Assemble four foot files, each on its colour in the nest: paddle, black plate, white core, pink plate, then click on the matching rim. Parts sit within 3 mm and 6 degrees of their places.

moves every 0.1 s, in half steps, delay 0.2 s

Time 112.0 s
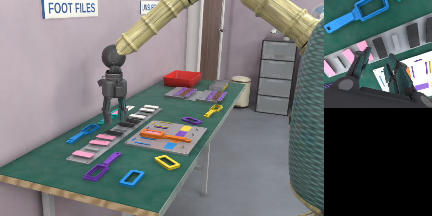C517 R454605559501600500588499548044e551473568

R398506492501560502500
R414510492501562502500
R437520495501562502500
R457528497502556504500e469546474
R478530501502538504500e484530488
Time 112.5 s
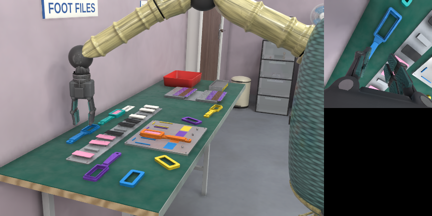C517 R427607556501600500600499492044e533490552

R495526502501520502500
R503514501
hold
hold
hold
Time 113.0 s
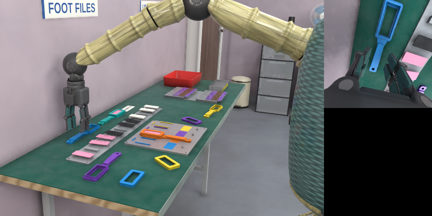C517 R423613556500600500595500468044e528498548

R498516501
R498530501
R500536500
R500530500
R502518499
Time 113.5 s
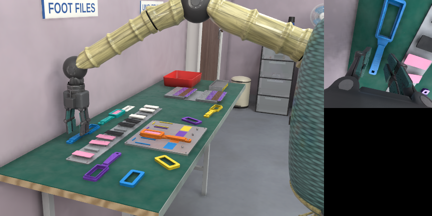C517 R422617556500600500595500468044e528500548

R500508500500500500460
R500502500500500500460
R500500500500500500460
R500498500500500500472
hold
